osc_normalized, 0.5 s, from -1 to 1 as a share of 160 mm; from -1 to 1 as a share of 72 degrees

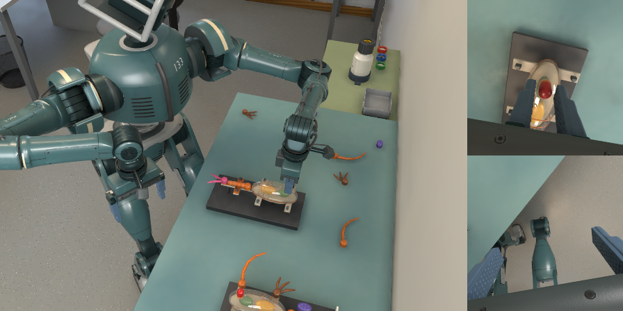R 329 -202 168, 0 -1 -100, 0 -100 1, 110. L 473 173 112, -1 0 -100, 59 -81 0, 24. Base. Camera 1000 -435 1014, -56 44 -71, 61 79 1

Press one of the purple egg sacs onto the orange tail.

[0.000, 0.000, 0.000, 0.000, 0.000, 0.000, -1.00, -0.011, 0.179, 0.197, 0.003, 0.005, -0.007, 0.57, 0.000, 0.000, 0.000]
